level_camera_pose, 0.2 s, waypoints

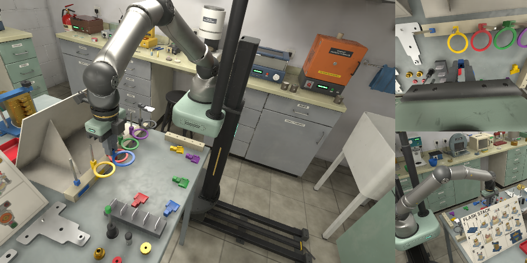R -201 442 472, 0 100 0, 32 0 95, 13. Base. Camera 591, 8 58 81, 99 -14 0
R450611368500600500532500595013 B500500500

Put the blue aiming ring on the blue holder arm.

R438606359500600500532500595000
